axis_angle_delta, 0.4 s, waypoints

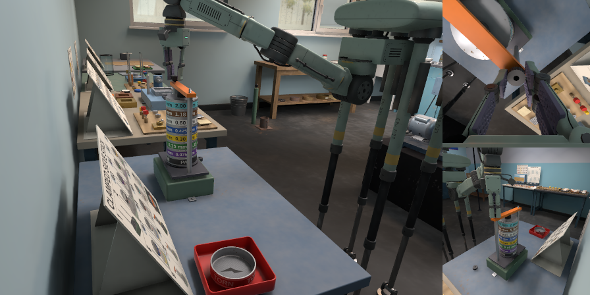R 857 -157 368, 0 0 -100, 72 -69 0, 26. Base. Camera 1114 874 525, -36 -86 -37, -93 37 5

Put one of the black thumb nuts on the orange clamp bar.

position: 0.0 0.0 -0.1; rotation: 0.00 0.00 -1.00 38.8; gripper: 5.6
